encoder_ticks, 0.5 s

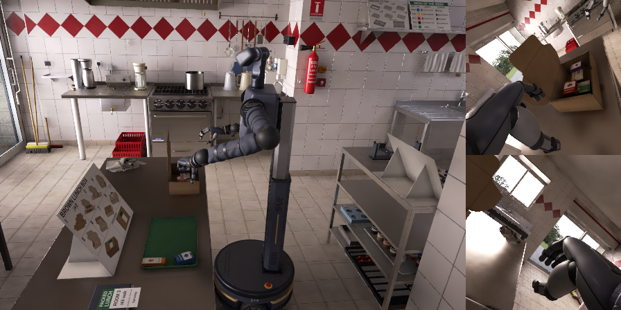R joints -52 32 14 132 -14 -3 45, 365 -304 1002, 66 11 -74, 73 12 67, 35, tips 15 22 124, 21 73 125, 4 72 125, -13 73 122, -28 75 109. L joints 78 101 -108 125 -45 21 106, 377 315 1045, 23 -23 -94, -61 73 -33, 84, tips 15 3 124, 24 -97 125, 7 -96 125, -10 -40 66, -21 -39 60. Torso joints 829. Base. Camera 127 1734 1740, 2 -92 -38, -100 -4 3
1457,2408,2211,3549,1893,2018,2558,35,15,22,124,21,73,125,4,72,125,-13,73,122,-28,75,109,2934,3202,825,3467,1536,2287,3257,84,15,3,124,24,-97,125,7,-96,125,-10,-40,66,-21,-39,60,829,0,0,2048

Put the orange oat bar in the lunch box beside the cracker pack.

1457,2408,2211,3551,1913,2016,2538,36,15,22,124,21,73,125,4,72,125,-13,73,122,-28,75,109,3138,3264,652,3322,1760,2254,3063,89,15,5,124,24,-99,125,7,-99,125,-10,-40,65,-21,-39,60,828,0,0,2048
